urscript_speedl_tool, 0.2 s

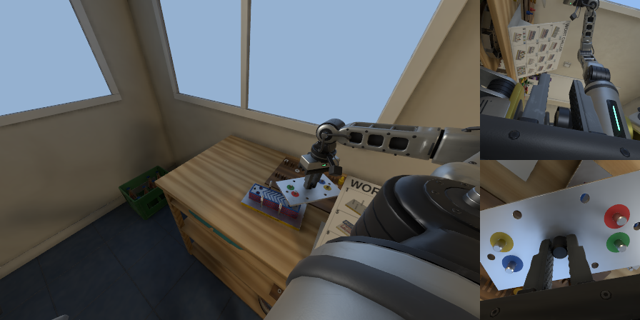R 251 409 411, -3 100 -1, -97 -3 -24, 17. L -251 328 40, 92 0 40, 0 -100 -1, 25. Base. Camera 1327, 0 59 81, 100 0 0

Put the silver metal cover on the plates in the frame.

speedl(in_tool([-0.059, 0.169, 0.017, 0.04, -0.02, 1.22]), a=5) # right
rq_move(255) # right
speedl(in_tool([0.000, 0.000, 0.000, 0.00, 0.00, 0.00]), a=5) # left
rq_move(198) # left
set_base([0.000, 0.000, 0.00])
